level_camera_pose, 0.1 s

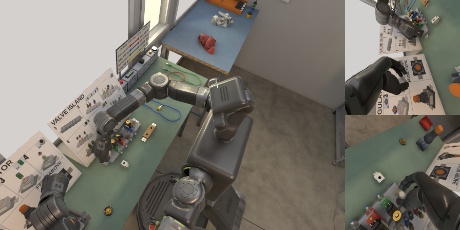R -142 1001 480, 9 94 33, -24 34 -91, 25, tips 14 27 125, 23 67 125, 7 67 125, -10 40 66, -22 39 60. L -283 846 240, -48 88 3, -10 -1 -100, 21, tips 15 -29 124, 24 -65 125, 7 -65 125, -10 -40 66, -21 -39 60. Base. Camera 1065, 14 79 59, 99 -17 0
R464750370509594533476534409025t500500500i500500500m500500500r500500500l500500500 L429712310452588503490499400021t500500500i500500500m500500500r500500500l500500500 B500500500

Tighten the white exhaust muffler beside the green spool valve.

R464750370509594533476534409026m500501500 L429711310452588503490499400021t501500500m499501500
